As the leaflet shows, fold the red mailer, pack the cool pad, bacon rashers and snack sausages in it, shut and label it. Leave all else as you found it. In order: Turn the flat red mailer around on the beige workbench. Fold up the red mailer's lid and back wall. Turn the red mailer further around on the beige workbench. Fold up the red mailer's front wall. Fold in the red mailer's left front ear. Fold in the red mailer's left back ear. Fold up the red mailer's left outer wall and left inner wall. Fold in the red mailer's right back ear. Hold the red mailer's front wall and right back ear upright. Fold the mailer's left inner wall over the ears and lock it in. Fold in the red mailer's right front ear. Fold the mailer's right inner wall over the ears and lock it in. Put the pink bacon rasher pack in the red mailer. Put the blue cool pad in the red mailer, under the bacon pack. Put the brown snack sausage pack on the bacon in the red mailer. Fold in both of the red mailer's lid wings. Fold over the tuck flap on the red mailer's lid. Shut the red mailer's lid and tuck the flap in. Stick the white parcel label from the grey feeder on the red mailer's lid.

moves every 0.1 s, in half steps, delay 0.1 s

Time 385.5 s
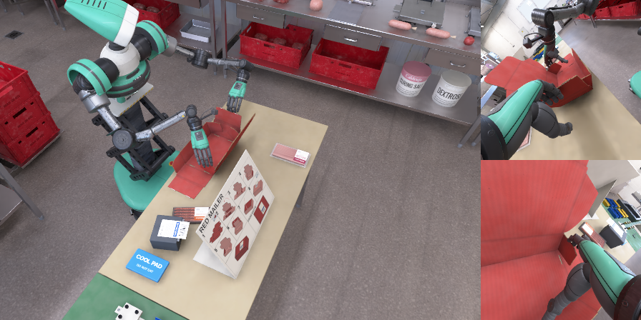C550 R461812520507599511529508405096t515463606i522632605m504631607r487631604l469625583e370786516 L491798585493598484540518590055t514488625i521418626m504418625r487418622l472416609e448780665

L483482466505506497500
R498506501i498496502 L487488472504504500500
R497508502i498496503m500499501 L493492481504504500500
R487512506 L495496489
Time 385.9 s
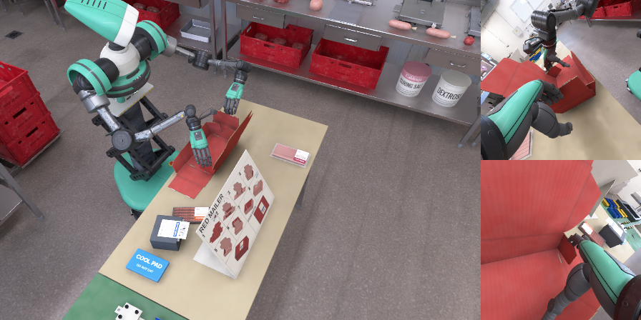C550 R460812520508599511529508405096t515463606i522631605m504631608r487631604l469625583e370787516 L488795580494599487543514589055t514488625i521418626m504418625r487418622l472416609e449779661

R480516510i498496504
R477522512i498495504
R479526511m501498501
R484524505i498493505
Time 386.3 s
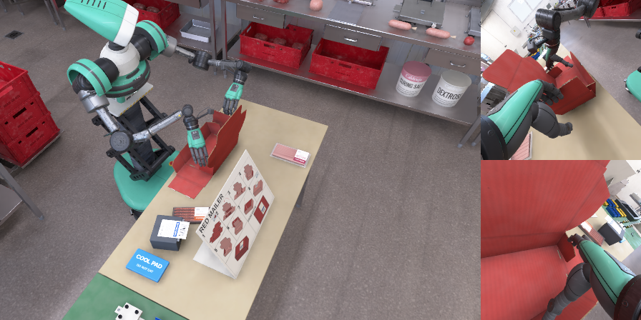C550 R456814523509599509529506404096t515463606i521633605m503632608r487631604l469625583e366789515 L488795579494599488544514589055t514488625i521418626m504418625r487418622l472416609e449779660

Ri498492506m502497501
Ri498491506
L502500496
Ri498490506m502497501
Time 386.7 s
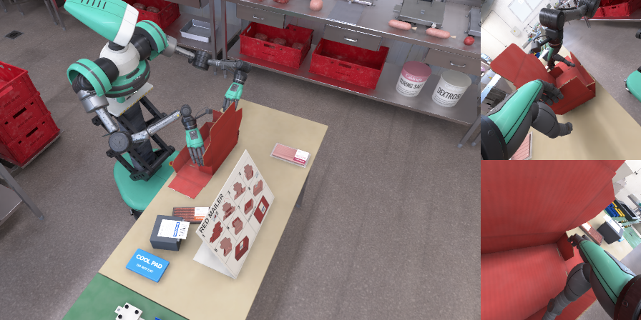C550 R455814523509599508529505404096t515463606i521632605m503631608r487631604l469625583e366790515 L488795580494599488543514589055t514488625i521418626m504418625r487418622l472416609e449779660

hold
Ri498490506
Rm502498500
Ri498490507 L503502498
Rm502498500 L504502495
L504502495
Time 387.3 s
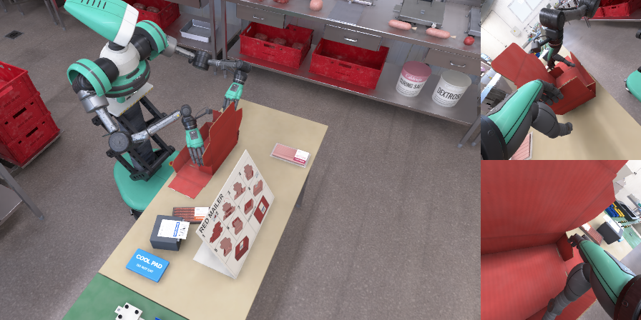C550 R455814523509599508529505404096t515463606i521631606m504630608r487631604l469625583e366789515 L488795579494599488544514589055t514488625i521418626m504418625r487418622l472416609e450778660

Ri498490507m502499501 Lm500499500
hold
hold
R488516496511484507500i498489507e480498484
R479514492513468509500
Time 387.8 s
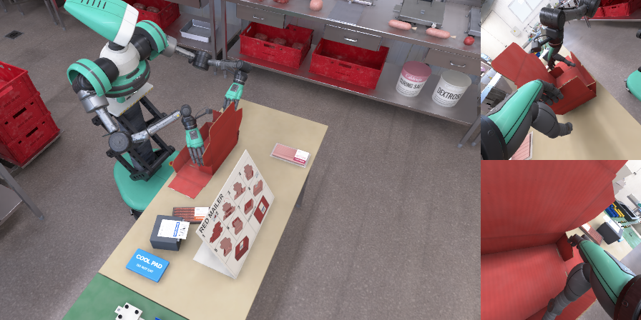C550 R455814523509599508532505405096t515463606i521631606m504630608r487631604l469625583e365789514 L488795579494599487544514589055t514488625i521418626m504418625r487418622l472416609e450778660

R475514490513464509500m501499501
R478514490511470507500
R479514492511474507500i499488508m500500501
R480516494510474508500i499487508m499501500
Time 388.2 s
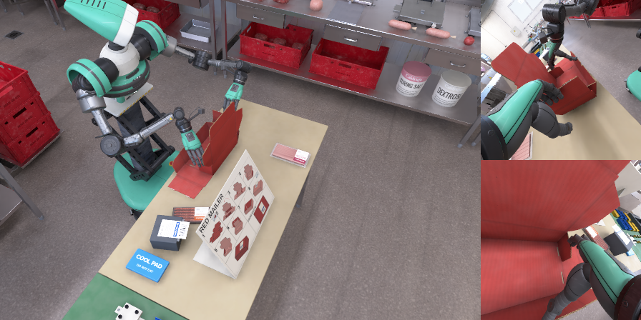C550 R450814521505599511552507415096t515463606i520632606m505629609r487631604l469625583e357789508 L488795579494599488544514589055t514488625i521418626m504418625r487418622l472416609e449778660

R477516493509472506500
R477518493506472506500i500486508m499501499
R484518493505482504500i500485509
R493520500503494505500
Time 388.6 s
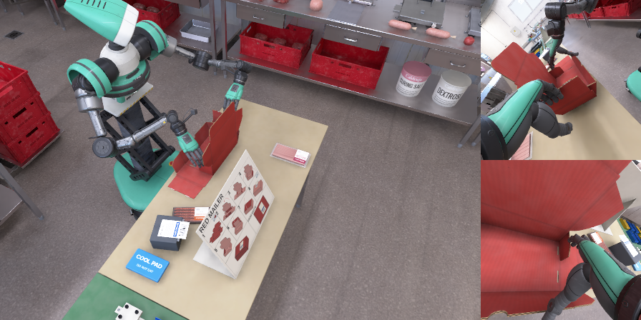C550 R447814519504599511565506425096t515463606i521632606m504630608r487631604l469625583e350788505 L488795579494599488544514589055t514488625i521418626m504418625r487418622l472416609e450778660

Ri499484509
Ri499484509
hold
Ri499483509
R495518503506500506500
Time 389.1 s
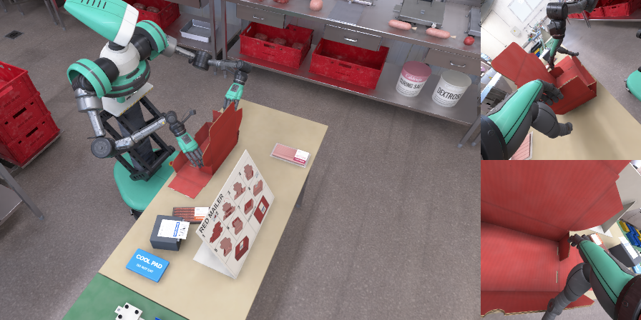C550 R447815519505599510565504424096t515463606i521631606m504630608r487631604l469625583e350788505 L488795579494599488544514589055t514488625i521418626m504418625r487418622l472416609e450778660

R496522505502500503500i499483510
R496526505498500501500i499483510
R496528505497504499500
R499528506497506499500i500482510 L500500496m500501500
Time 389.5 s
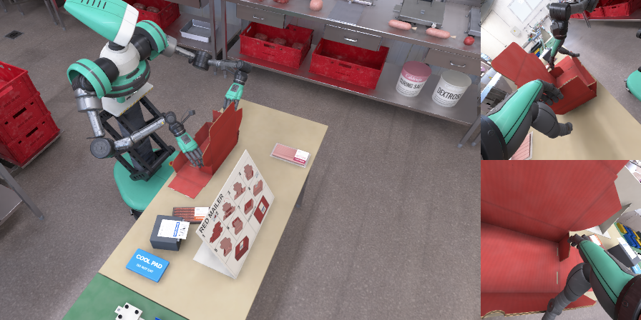C550 R447816519510599505564498424096t515463606i521631606m504630608r487631604l469625583e348789505 L488795579494599488543514589055t514488625i521418626m504418625r487418622l472416609e450778660

R501528506497508499500t499501500 L493496481502502499500
R506528506497510499500t500501501 L486494462503502498500
R507530503498510501500t503502501 L480496449505502497500m500499500
R507532500499508503500t505501502i498487506 L480500449508500497500
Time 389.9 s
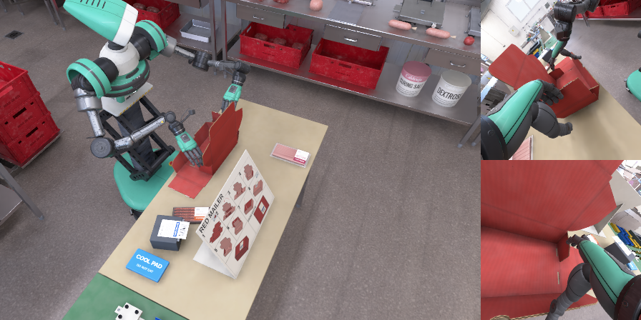C550 R447816520513599502560494421096t509463604i522626610m504630608r487631604l469625583e349790506 L485794573495599490545511589054t514488625i521418626m504420625r487418622l472416609e450778656

Rt508501502i498489505 L489502467m500498500
Rt509502503i498490505
R504532500t509502503i498491505 L505502497500500500500
R504532500500504504500t508502503i499492505
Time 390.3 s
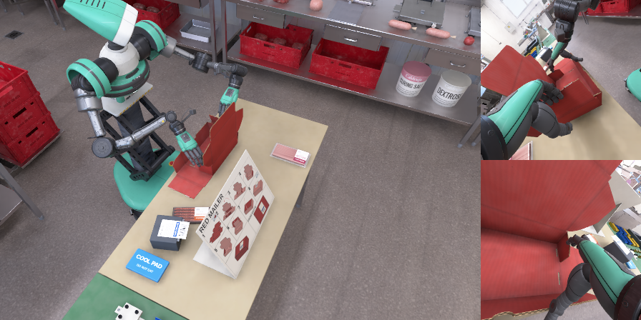C550 R448816520513599502560494420096t512463605i521626609m504630608r487631604l469625583e349790507 L483794570496600492544509589054t514488625i521418626m504419625r487418622l472416609e450778653

Rt508502502i499493504
Rt508502502i500493504 Lm500498501
Ri500494504
Ri501494504
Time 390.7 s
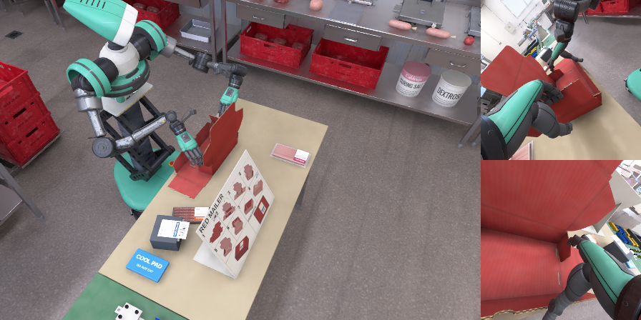C550 R448816520512599501559494420096t515463606i520626609m504630608r487631604l469625583e350790507 L483794570496600492544509589055t514488625i521418626m504418626r487418622l472416609e450778653

Ri501495503 L507506496
Ri502495503 L508506497m500499500
Ri502496503 L508506497
Lm500499499
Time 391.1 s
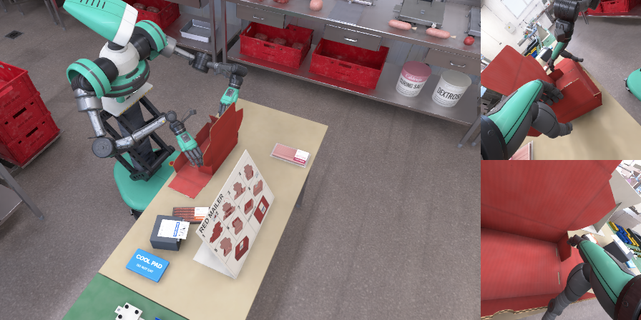C550 R447816520512599502559494420096t516463606i520627608m504630608r487631604l469625583e350790507 L483794570496600492544509589055t514488625i521418626m504417626r487418622l472416609e450778653

Ri502497503 Lm500500499
Ri502496503
Ri502496503
hold
R507530500499506503500i502496503
R509528504502510503500i503496502
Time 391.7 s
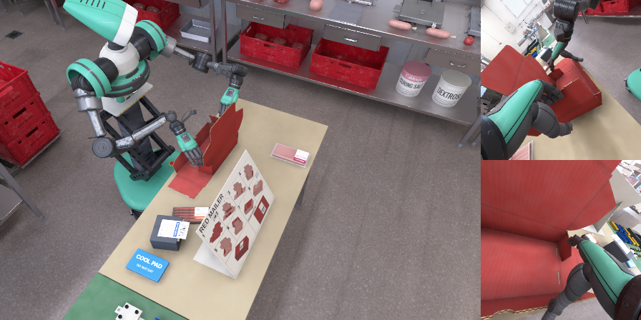C550 R447816520512599502559495419096t516463606i520629608m504631608r487631604l469625583e350791507 L483794570496600492544509589055t514488625i521418626m504418625r487418622l472416609e450778653

R514526503502514503500t504503502i502496502
R514520503500516504500t501503502i500493504
R511520503500514504500t501503502i499492505 Lm500500501
R506520501499510503500t500503502i498491506
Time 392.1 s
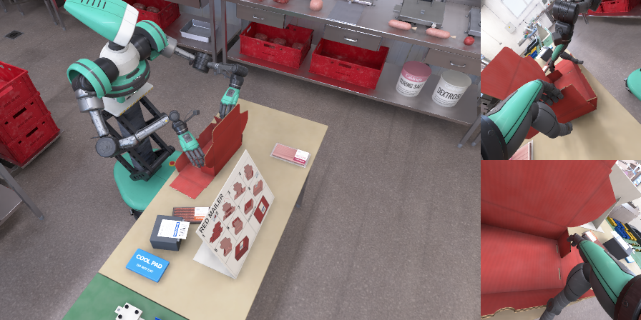C550 R450817521511599502552496415096t517463606i524632605m504631608r487631604l469625583e354791510 L484794570496600492544509589055t514488625i521418626m504418625r487418622l472416609e451778653

R504520500501506502500i497491506
Rt503503502
Ri496491506
Ri496490506
